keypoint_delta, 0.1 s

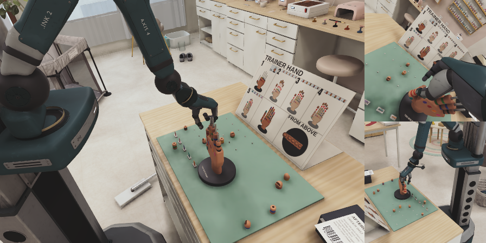R 24 515 687, 0 100 1, 94 0 33, 12, tips 15 27 124, 15 67 126, 7 42 71. Base. Camera 685, -7 58 81, 99 12 0

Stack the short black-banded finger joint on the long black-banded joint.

R484510536499500504498500507t500500500i500500500m500500502 B500500500
